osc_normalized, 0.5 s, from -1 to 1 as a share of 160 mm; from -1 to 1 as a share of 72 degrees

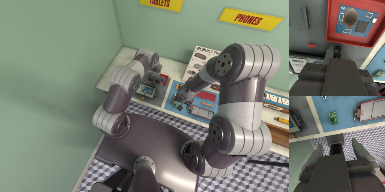R 338 -91 165, 0 0 -100, 0 -100 0, 94. L 513 133 15, 1 0 -100, -1 -100 0, 24. Camera 1 23 842, 41 16 -90, 36 -93 0

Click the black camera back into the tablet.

[0.000, 0.000, 0.000, 0.000, 0.000, 0.000, -1.00, 0.004, 0.001, 0.000, 0.000, 0.000, 0.000, 1.00]
